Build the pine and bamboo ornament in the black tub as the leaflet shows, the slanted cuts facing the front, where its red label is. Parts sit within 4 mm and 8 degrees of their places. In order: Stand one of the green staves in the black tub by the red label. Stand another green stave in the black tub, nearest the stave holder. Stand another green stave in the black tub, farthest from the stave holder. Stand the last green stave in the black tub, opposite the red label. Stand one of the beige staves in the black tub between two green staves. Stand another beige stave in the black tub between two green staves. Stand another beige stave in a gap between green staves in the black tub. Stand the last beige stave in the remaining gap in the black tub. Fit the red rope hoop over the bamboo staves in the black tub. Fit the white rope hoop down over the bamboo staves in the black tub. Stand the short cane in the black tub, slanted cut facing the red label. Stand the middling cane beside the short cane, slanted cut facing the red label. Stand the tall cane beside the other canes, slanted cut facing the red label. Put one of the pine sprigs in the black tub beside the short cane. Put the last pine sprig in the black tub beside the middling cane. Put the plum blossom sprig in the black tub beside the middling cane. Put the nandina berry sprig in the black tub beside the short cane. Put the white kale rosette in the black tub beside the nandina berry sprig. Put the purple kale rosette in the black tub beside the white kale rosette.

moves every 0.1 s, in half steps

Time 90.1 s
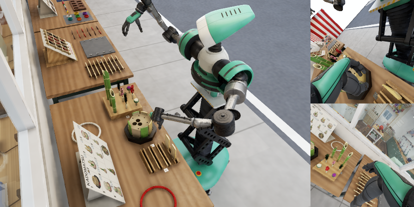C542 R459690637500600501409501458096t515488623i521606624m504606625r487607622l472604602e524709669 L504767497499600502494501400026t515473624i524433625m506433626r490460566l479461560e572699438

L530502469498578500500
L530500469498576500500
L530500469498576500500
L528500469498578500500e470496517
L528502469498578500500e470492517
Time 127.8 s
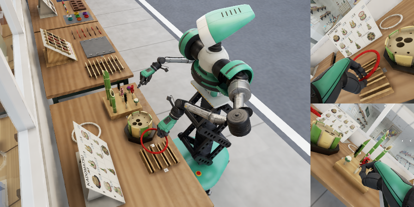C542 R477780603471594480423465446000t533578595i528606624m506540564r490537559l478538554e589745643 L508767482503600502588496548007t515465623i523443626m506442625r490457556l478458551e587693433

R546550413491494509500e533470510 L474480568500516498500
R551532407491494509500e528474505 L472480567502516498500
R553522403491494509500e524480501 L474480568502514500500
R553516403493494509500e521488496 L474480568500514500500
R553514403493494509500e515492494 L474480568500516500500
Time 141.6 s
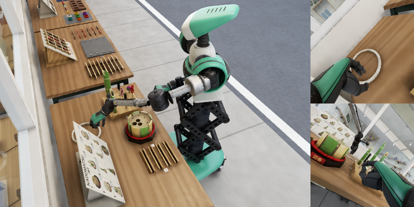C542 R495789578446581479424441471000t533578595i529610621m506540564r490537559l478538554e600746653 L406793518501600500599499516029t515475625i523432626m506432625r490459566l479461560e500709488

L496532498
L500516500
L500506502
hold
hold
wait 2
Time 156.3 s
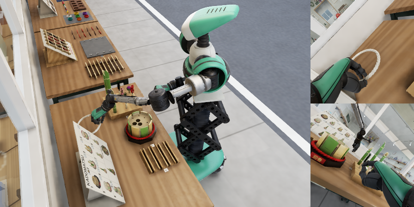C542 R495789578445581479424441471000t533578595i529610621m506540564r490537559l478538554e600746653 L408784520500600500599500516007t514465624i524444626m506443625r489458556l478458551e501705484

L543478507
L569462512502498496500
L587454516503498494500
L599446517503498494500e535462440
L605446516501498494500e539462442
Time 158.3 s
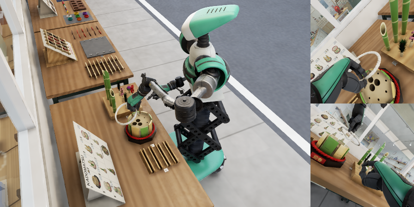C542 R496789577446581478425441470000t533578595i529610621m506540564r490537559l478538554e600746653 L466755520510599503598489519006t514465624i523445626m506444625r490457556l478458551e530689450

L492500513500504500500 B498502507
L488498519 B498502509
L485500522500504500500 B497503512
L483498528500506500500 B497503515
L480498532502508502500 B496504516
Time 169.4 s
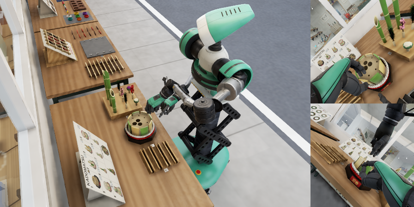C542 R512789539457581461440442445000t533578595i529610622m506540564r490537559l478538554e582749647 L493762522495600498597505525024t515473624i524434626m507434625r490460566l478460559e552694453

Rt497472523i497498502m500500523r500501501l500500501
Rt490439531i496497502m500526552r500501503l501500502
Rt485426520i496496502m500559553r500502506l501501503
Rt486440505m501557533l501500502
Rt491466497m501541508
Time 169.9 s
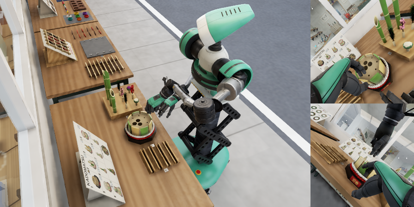C542 R512789539457581461440442445081t519502626i524606624m506589626r490539564l479538557e582749647 L493762522495600498597505525024t515473624i524434626m507434625r490460566l478460559e552694453

Rt496486497m501517500r500501502l500500501
hold
Rl501501501
R496498500t500502500i500493501m500498499l501501502 L500500498
R486484500502508496500t500507501i500487501m500492499 L500498486500504500500
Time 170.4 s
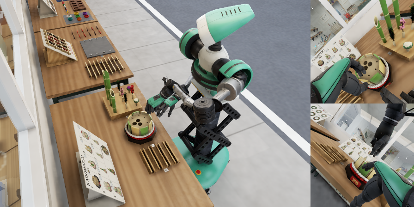C542 R512789539457581461440442445096t515489623i524603625m506605625r490540566l479538559e582749647 L493762522495600498597505525024t515473624i524434626m507434625r490460566l478460559e552694453

R470468503503518494500t500512501i500485501m500488500 L497494472500508500500
R445452506503528488500t500515500i500487500m500487500e483526472 L493488451500514500500
R426444510502538482500t500513500i500488500m500487500 L493486437500518500500
R414438514500542480500t500512500i500488500m500488500 L493484423500522500500
R410436516500544480500t500513500i500495500m500488500 L491484416500524498500e577478456
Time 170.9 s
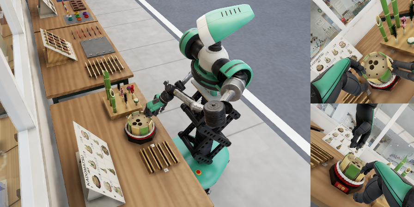C542 R497777542458587474421451462059t515509624i524581625m506585625r490540566l479539560e576756639 L491760509495600499599505512024t515473624i524434626m507434625r490460566l478460559e565691444

R407438518500544480500t500506500i500495500m500494500e446548407 L492484415500524498500e577478464
R408438516500544480500t500504500m500495500e409542411 L490482414500524500500e572482470
R405438517500544480500t500499500i500499500m500500501e376530421 L490482412500524500500e567486477
R405436517500544478500t500509499i499496499m500495499r500500499l500500499e356514425 L490482412500524498500
R405438519500544478500t500501500i500499500m500498500r500500501l500501500e362498418 L492482415500524498500
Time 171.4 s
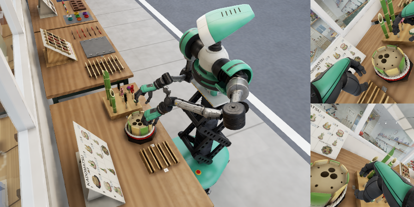C542 R475764546466593487406465493046t515516624i524577625m506578626r490540566l479539560e552765618 L489756489496600500600504492024t515473624i524434626m507434625r490460566l478460559e582686437

R405436519500544480500t500505500i500497500m500496499r500500499e384486402 L490480414500524498500
R405436519500544480500t499498500i500501500m500500501r500500501l500500501e404472390 L490480412498524500500
R405438519500544478500i500501500e412458387 L492482413498526500500
R405438519500544478500t500498500m500501500 L492482413500526498500
R407440518500544480500l500500499e400428424 L492484415500524498500
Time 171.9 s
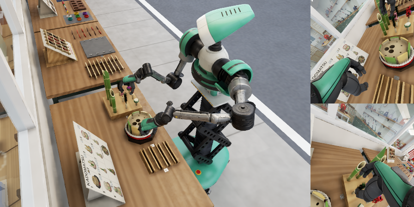C542 R452748552482598497406484530042t515519624i524575625m506575626r490540567l478539560e525757592 L487751467498600500596502471024t515473624i524434626m507434625r490460566l478460559e590686435

R405440519500544480500e398416444 L491484416500524498500
R407444522500544482500e404408455 L493484421498524498500
R422466517500536484500e429422470 L494486433498520500500
R442496512501526488500 L494488447498516500500
R469516509501514494500 L496492463500512500500
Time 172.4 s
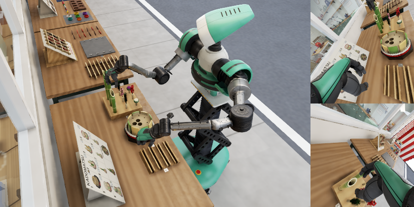C542 R429737556500600501423500563042t515518624i524575625m506575625r490540567l478539559e505737581 L485748446499600500588501452024t515473624i524434626m507434625r490460566l478460559e588688435

R489522505500506500500 L498494480500508500500
R500516502 L501498490
hold
L500498500
hold
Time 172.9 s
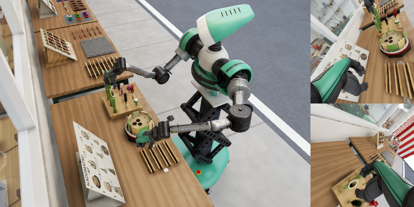C542 R427740557500600501424500565042t515518624i524575625m506575625r490540567l478539559e505737581 L485747443500600500586501449024t515473624i524434626m507434625r490460566l478460559e587689435

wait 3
L500500500
hold
hold
R500514500
R498530498
R498540498
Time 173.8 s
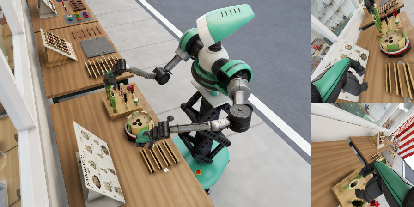C542 R427743557501600501424500565042t515518624i524575625m506575625r490540567l478539559e506738581 L485747443500600500586501449024t515473624i524434626m507434625r490460566l478460559e587689435

R498540498
R498544500
R498548500
R500552500
R502550500
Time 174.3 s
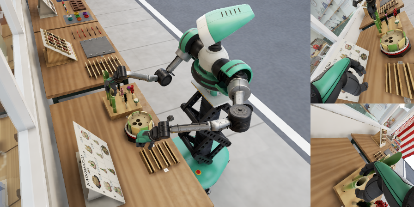C542 R427755556501600501424500565042t515518624i524575625m506575625r490540567l478539559e510743582 L485747443500600500586500449024t515473624i524434626m507434625r490460566l478460559e587689435

R500540500
R500526500e505510511
R500514500e501504510
hold
hold
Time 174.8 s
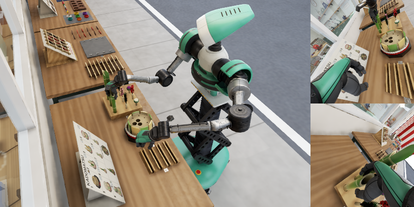C542 R427761556500600501424500565042t515518624i524575625m506575625r490540567l478539559e511745584 L485747443499600500586501449024t515473624i524434626m507434625r490460566l478460559e587689435

hold
Rt500502500i500498500m500498500
Rt500505500i500496500m500495500
Ri500496500
Rt500504500i500496500m500495500
Rt500503500i500496500m500496500
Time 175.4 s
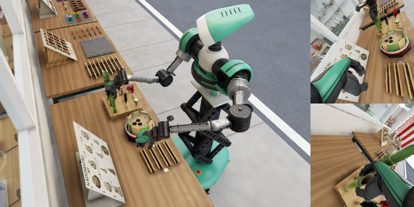C542 R427761556500600501424500565033t515523624i524571625m506570625r490540567l478539559e511745584 L485747443500600500586500449024t515473624i524434626m507434625r490460566l478460559e587689435

Rt500503500i500496500m500495500
Rt500503500i500496500m500495500
Rt500504500i500496500m500495500
Ri500496500m500495500
Rt500499500i500496500m500501500
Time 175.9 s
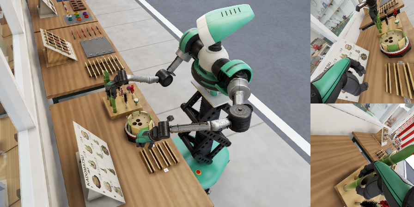C542 R427761556500600501424500565023t515526624i524564625m506564626r490540567l478539559e511745584 L485747443500600500586501449024t515473624i524434626m507434625r490460566l478460559e587689435

Ri500496500
Ri500495500
Ri500495500
Ri500495500
Ri500495500
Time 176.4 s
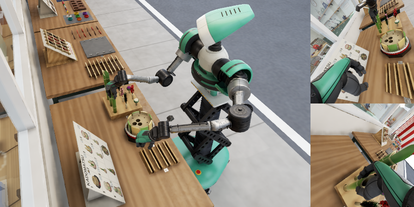C542 R427761556500600501424500565022t515525624i524559626m506565625r490540567l478539559e511745584 L485747443500600500586500449024t515473624i524434626m507434625r490460566l478460559e587689435

Rt500504499i500498499m500498499r500500499
Rt500510498i499497498m500496498r500500498l501500499
Rt501515497i498495498m500494498r500500497l501500497
Rt501514497i498493498m499493498r500500497
Rt501513497r500500497l501500497
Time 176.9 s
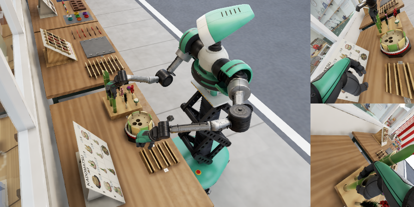C542 R427761556500600501424500565016t516529624i523556625m506564625r490540564l479539557e511745584 L485747443500600500586500449024t515473624i524434626m507434625r490460566l478460559e587689435

Rt500513496i499492497m500491497r500500497
Rt499514496m500491497r500500497l501501498
Rr500500497l500500498
R502498502502500500500
Rt499515496r500501497l500500498
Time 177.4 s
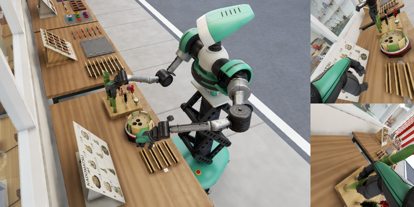C542 R427761556500600501424499565015t516529624i524554624m506563625r490540560l479539554e511745584 L485747443500600500586500449024t515473624i524434626m507434625r490460566l478460559e587689435

R500490500m500491497
R500476500i499495498r500501498l500501498
R500454500r500501498
R502434500
R502418500
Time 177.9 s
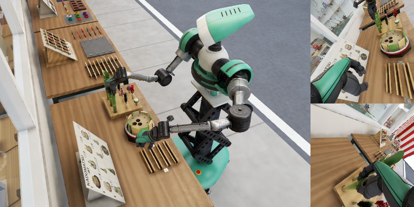C542 R427753556500600501424499565014t516529624i524553624m507564625r490542557l479541551e509742583 L485747443500600500586500449024t515473624i524434626m507434625r490460566l478460559e587689435

R500408500t499516495m499488495r499501499l500501500
R500410500
R500422500t500517495i499496499m499487495r500501499
R500444500e488472481
R500462500m499487494e499482478
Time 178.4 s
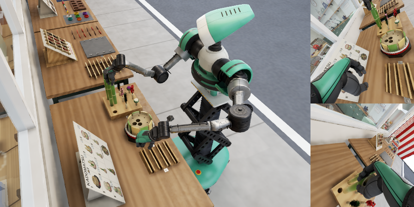C542 R427733556500600501424499565013t515530624i524552624m506564626r490543556l478541551e503733579 L485747443500600500586500449024t515473624i524434626m507434625r490460566l478460559e587689435

R502480500t500518495m500486494e502492484
Rt500518494e501496494
hold
R500498500t500519494
Ri498494498m498487494
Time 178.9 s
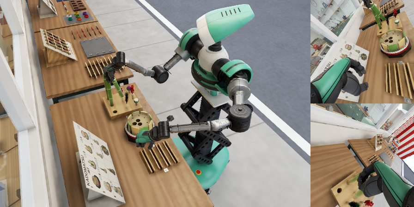C542 R427730556500600501424499566000t515542621i523550624m506552621r490543556l478541551e503732577 L485747443500600500586500449024t515473624i524434626m507434625r490460566l478460559e587689435

Rt502506498m499499501
Rt502508498i498492498m500499501
Rt501496503i501501501m501503504r500498510l501498509
Ri501501501m501501503
Rt500499502m500499502
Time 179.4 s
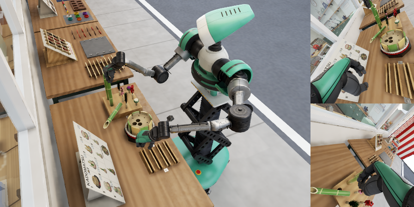C542 R427730556500600501424499565000t515539623i523550625m506554624r490541564l479539558e503732577 L485747443500600500586500449024t515473624i524434626m507434625r490460566l478460559e587689435

Rt500502501m500497501
Rt500503500
Rt501501500i500499500m500499500
Rt501510496i499494498m500495497r500500499l500500498
Rt502517493i498491496m499492495r500500497l500500497
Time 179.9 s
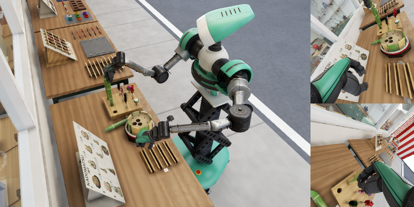C542 R427730556500600501424499565000t515541624i524550625m506551625r490541565l479539560e503732577 L485747443500600500586500449024t515473624i524434626m507434625r490460566l478460559e587689435

Rt502518493i497491496m499492495l501500497
Rt501508497i498496498m499496498r500500497l501501497
Rt501501500i500499500m500499500r500500497
Rt501500500i500499500m500500501r500500497l500500498
Rr500501498l500500498
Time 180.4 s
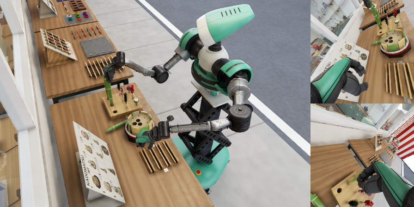C542 R427730556500600501424499565000t515542624i524550626m506550625r490541561l479540555e503732577 L485747443500600500586500449024t515473624i524434626m507434625r490460566l478460559e587689435

Rt500502499m500499499
Rm500499499 L500500500500498500500t500502500i500497500m500498500
R504500498500498500500m500499499l500500501 L502502500500488500500t500508500i500492500m500492500
R508502499500496500500r499500501 L502504500500472498500t500510500i500489500m500490500
R514502498500494500500 L504510500498450498500
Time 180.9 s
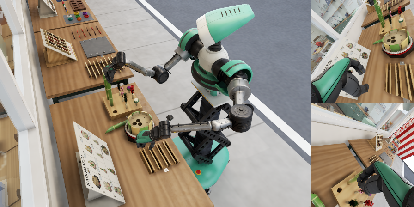C542 R428730556500600502424499564000t515542624i524550626m506550625r490542560l479540555e504732577 L485748443500600500590500457038t514480624i524427626m507426625r490460566l478460559e588688435

R517502496500492500500 L504514500498434496500
R519502496500488500500e517516496 L504516500498424496500
R521504496500488500500e519520494 L504516500498420496500
R525506493500486500500e520522498 L504516500498418496500
R529508491500484500500e520524502 L504516498498418496500
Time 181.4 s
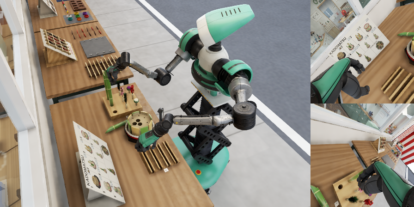C542 R433731555500600501418499557000t515542624i524550626m506550625r490541560l479540555e508737576 L486752443504600500598496521045t514483624i524422626m507423625r490460566l478460559e590684435

R531506491500482500500e522524502 L502516498498418496500
R533508492500482500500e524524503 L502518500498418496500
R535508492500480500500 L504518498499416494500
R535508490500480500500 L504516498499416494500
R535508490500480500500 L504518498501416494500e431498524
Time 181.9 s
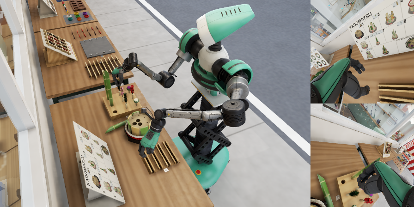C542 R441733552499600501409499542000t515542624i524550626m506550625r490541560l479540555e514743577 L487756442506600503558494581045t514483624i524422626m507423625r490460566l478460559e579683438

R535508490500480498500 L504518498501418494500e435498527
R533508492500482498500 L506518497503418494500e434506529
R529506493500484500500 L506518499503418494500e440512529
R525506495500486500500 L506518499503418494500e440518531
R523504495500488500500 L504516498505418494500e444524532
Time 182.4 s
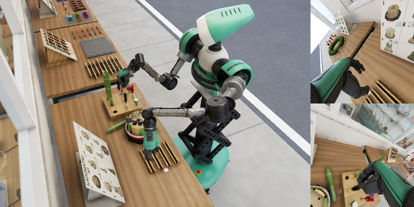C542 R449735550499600501404499527000t515541624i524550626m506550625r490541560l479540555e519748579 L488760442505599509489492599045t514483624i524422626m507423625r490460566l478460559e563685445

R521504494500490498500 L504518498504418496500e450528531
R517502494500490500500 L504516498504418496500e456526531
R512504497500492500500 L506516499502426496500
R508502499 L504512498502436496500
R506500499500496500500 L504510498502454498500
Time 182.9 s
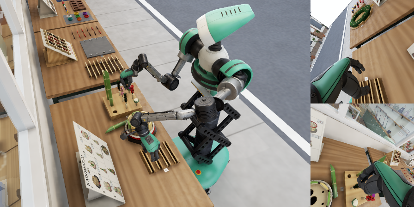C542 R453736549499600501402499520000t515541624i524550626m506550625r490541560l479540555e521750580 L489764441500599513429490570045t514483624i524422626m507423625r490460566l478460559e553692452

R506500499 L502506500502472498500
L502502500500488500500
L502500502500496500500
hold
L500498500
